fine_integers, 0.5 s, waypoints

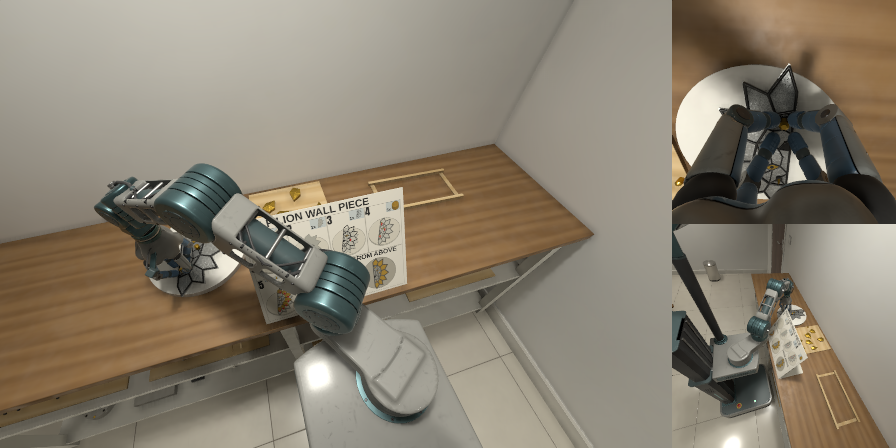R 509 462 57, 0 0 -100, 68 73 0, 22, tips 0 -20 157, 20 0 156, 0 21 157, -21 0 156. Base. Camera 12 141 741, 59 -19 -79, -30 -95 0
50888,46193,5687,11532,29212,74,2185,0,-2019,15677,2050,0,15647,0,2066,15657,-2092,0,15641,0,0,0

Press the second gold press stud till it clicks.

50805,46191,5459,11521,29205,95,1625,0,-2094,15761,2138,0,15779,0,2109,15788,-2114,0,15772,24,0,0
